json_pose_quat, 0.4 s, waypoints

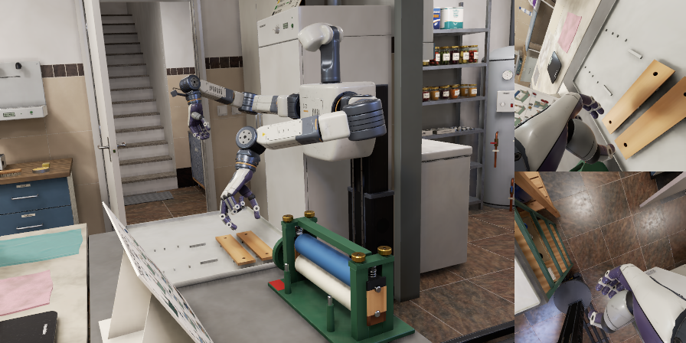R 433 -402 282, -38 66 -64, 31 -56 -77, 37, tips 14 21 124, 21 73 125, 4 73 125, -13 73 122, -27 75 109. L 528 334 114, -24 34 -91, -96 5 27, 57, tips 15 -11 124, 24 -84 126, 6 -83 126, -10 -40 66, -21 -39 60. Base. Camera 914 1488 501, -34 -92 -20, -93 36 -6
{"right": {"position": [0.433, -0.402, 0.282], "rotation": [0.409, -0.876, -0.231, 0.112], "gripper": 0.037, "thumb": [0.014, 0.021, 0.124], "index": [0.021, 0.073, 0.125], "middle": [0.004, 0.073, 0.125], "ring": [-0.013, 0.073, 0.122], "little": [-0.027, 0.075, 0.109]}, "left": {"position": [0.528, 0.334, 0.114], "rotation": [0.027, -0.656, 0.724, 0.211], "gripper": 0.057, "thumb": [0.015, -0.011, 0.124], "index": [0.024, -0.084, 0.126], "middle": [0.006, -0.083, 0.126], "ring": [-0.010, -0.040, 0.066], "little": [-0.021, -0.039, 0.060]}, "base": [0.000, 0.000, 0.000]}

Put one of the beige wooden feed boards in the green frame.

{"right": {"rotation": [0.403, -0.877, -0.236, 0.114], "thumb": [0.015, 0.020, 0.124], "index": [0.021, 0.072, 0.125]}, "left": {"position": [0.551, 0.283, 0.092], "rotation": [-0.040, -0.698, 0.714, 0.044], "gripper": 0.055, "thumb": [0.015, -0.013, 0.124], "index": [0.024, -0.082, 0.125], "middle": [0.007, -0.082, 0.126], "ring": [-0.010, -0.041, 0.066]}}
